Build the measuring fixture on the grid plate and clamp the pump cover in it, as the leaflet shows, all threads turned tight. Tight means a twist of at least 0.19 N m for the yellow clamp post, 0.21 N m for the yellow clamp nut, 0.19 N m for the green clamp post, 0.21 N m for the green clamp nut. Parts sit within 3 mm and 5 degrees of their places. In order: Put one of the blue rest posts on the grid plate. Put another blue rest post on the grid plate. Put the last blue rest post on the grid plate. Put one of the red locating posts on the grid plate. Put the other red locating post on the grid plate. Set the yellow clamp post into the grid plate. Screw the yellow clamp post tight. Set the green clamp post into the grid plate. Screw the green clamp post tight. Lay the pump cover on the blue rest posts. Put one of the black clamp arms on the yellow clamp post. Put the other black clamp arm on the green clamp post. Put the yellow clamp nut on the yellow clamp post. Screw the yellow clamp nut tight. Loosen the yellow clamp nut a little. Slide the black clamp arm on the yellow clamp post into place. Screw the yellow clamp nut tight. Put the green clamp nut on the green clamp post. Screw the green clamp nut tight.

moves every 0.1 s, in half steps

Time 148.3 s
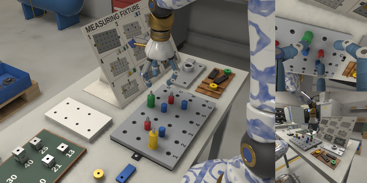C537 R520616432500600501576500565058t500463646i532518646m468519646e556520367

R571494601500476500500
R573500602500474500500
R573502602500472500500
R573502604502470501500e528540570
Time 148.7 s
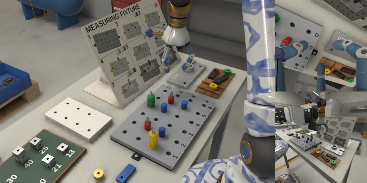C537 R535616453500600499562501578058t500463646i532518646m468519646e559526380

R573502604503472499500e529546571
R573502602503474499500
R570508598502476501500
R561514589502482501500
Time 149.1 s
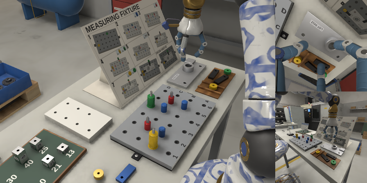C537 R550617475499600499547501588058t500463646i532518646m468519646e565537396

R543522563503488499500
R525524537
R510516514503498499500
hold
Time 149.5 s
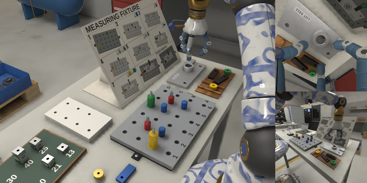C537 R555621482500600500543500590058t500463646i532518646m468519646e567545403

hold
R498498499500500500500
hold
R498504499500498500500
R495520496500494500500
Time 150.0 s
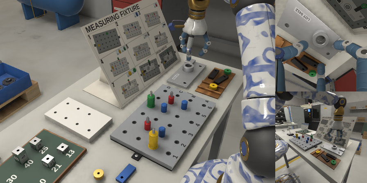C537 R555621482500600500542500591058t500463646i532518646m468519646e567545403

R489538494500492500500
R491554497500494500500
R494558498500496500500
R496546499
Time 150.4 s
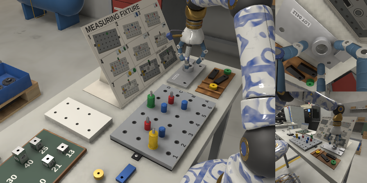C537 R553629481500600500539500592058t500463646i532518646m468519646e567547405

R499530497
R500512500
R500504500
hold
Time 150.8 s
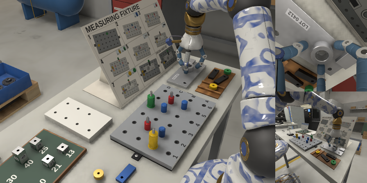C537 R553635481500600500538500593058t500463646i532518646m468519646e567548406

hold
Rt500503500i498499500m502499500
R502500501t500504500i496498500m504498500
Rt500504500
Rt500504500i496498500m503498500
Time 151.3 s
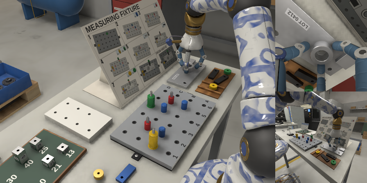C537 R553635481500600500538500593051t500467646i529516646m471517646e567548406

R500498500t500504500i496498500m503498500
Rt500504500m503498500
Rt500504500i496498500m503498500
Rt500504500m503498500
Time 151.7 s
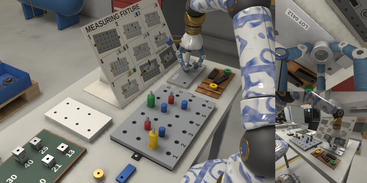C537 R553635481500600500538500593043t500472646i525514646m474515646e567548406

R500500500t500504500i499500500m503498500
Rt500504499i494497498m505497498
Rt500515494i480489491m519489491
Rt500525487i468482480m531482481
Rt500528485i465480477m534481478
Ri466480477
hold
hold
Rm533483479
hold
R500496500
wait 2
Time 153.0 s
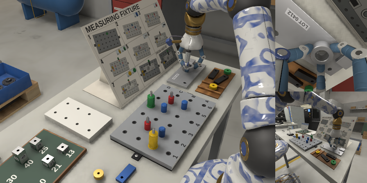C537 R553635481500600500538500593037t500475645i523514646m476513645e567548406

R500484500
R500468500
R498444495500496500500
R494422487500488500500
